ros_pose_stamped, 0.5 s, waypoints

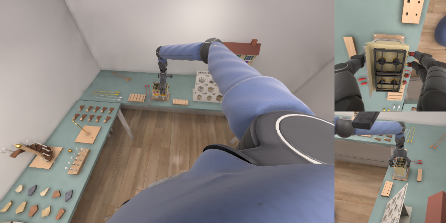R 937 -455 125, 0 1 -100, -82 57 0, 117, tips 0 -70 177, 15 70 178, -15 69 178. Base. Camera 125 -45 933, 53 -29 -80, -49 -87 0
pose: {position: {x: 0.9368, y: -0.4547, z: 0.1246}, orientation: {x: -0.462, y: 0.887, z: 0.003, w: 0.000}}
gripper: {position: 0.1172}
thumb: {thumb_x: 0.0000, thumb_y: -0.0702, thumb_z: 0.1769}
index: {index_x: 0.0152, index_y: 0.0697, index_z: 0.1783}
middle: {middle_x: -0.0152, middle_y: 0.0693, middle_z: 0.1780}
base: {forward: 0.0000, left: 0.0000, turn_left: 0.000}

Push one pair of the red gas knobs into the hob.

pose: {position: {x: 0.9393, y: -0.4568, z: 0.1246}, orientation: {x: -0.462, y: 0.887, z: 0.003, w: 0.001}}
gripper: {position: 0.0992}
thumb: {thumb_x: 0.0000, thumb_y: -0.0671, thumb_z: 0.1769}
index: {index_x: 0.0152, index_y: 0.0653, index_z: 0.1780}
middle: {middle_x: -0.0152, middle_y: 0.0656, middle_z: 0.1778}
base: {forward: -0.0002, left: 0.0000, turn_left: 0.000}
